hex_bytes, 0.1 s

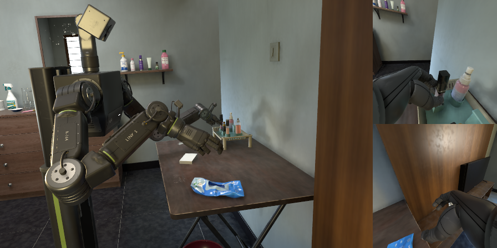R 62 270 841, 52 71 48, 67 0 -74, 56, tips 13 5 104, 20 74 105, 5 73 105, -8 34 55, -18 33 50. L 185 388 1676, 74 67 12, 17 -1 -99, 12, tips 13 -25 105, 20 -50 106, 6 -50 105, -8 -36 47, -18 -35 42. Base. Camera 1252, -1 22 98, 100 6 0

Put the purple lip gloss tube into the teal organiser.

8008008008008008004E48008008008008008008008008008008008008008008007E58008128037F7803FFF800800800800800800800800800800800800800800800800800800
